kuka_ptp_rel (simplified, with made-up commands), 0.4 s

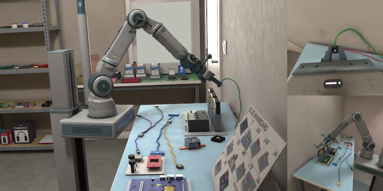R joints -35 28 -11 110 -38 -13 44, 637 299 188, 68 41 -61, 46 -88 -7, 21. Torso joints 540. Base. Camera 755 -1696 571, -26 94 -22, 97 25 -5

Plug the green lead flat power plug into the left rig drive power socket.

PTP_REL {A1 -18.31, A2 3.32, A3 -17.94, A4 15.38, A5 35.19, A6 -31.76, A7 -25.00}
GRIP(0.4)
